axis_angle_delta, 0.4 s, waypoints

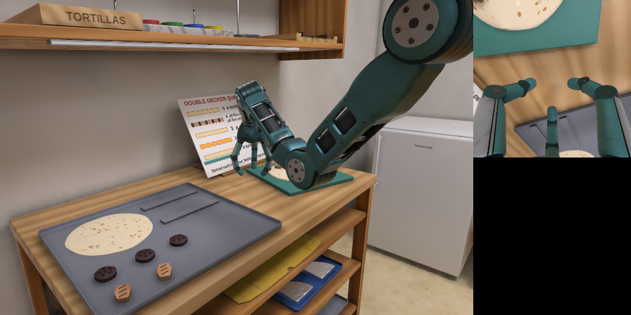R 534 -202 75, 1 -1 -100, -49 87 -1, 60, tips 0 -39 152, 33 19 152, -33 19 152. Base. Camera 13 546 384, 59 -76 -28, -79 -61 -3

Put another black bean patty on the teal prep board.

position: -1.4 14.5 0.0; rotation: 0.01 0.04 1.00 18.9; gripper: 6.0; thumb: 0.0 0.1 0.0; index: 0.0 0.0 0.0; middle: 0.0 0.0 0.0
base: 0.0 0.0 0.0
